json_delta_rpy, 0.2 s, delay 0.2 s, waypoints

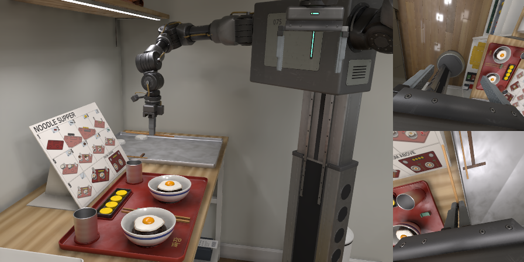R 360 -494 952, 2 -2 -100, -70 -72 0, 5. L 359 236 1274, 0 0 -100, 66 -75 0, 110. Base. Camera 979 696 1324, -56 -79 -26, -82 57 2

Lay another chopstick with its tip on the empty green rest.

{"right": {"position": {"x": -3.6, "y": 101.6, "z": 0.4}, "rotation": {"roll": 1.3, "pitch": 1.1, "yaw": -0.4}, "grip": 0.06}, "left": {"position": {"x": 0.4, "y": 0.8, "z": -0.1}, "rotation": {"roll": -0.1, "pitch": 0.1, "yaw": -0.6}}, "base": {"forward": 0.0, "left": -0.1, "turn_left": 0.0}}
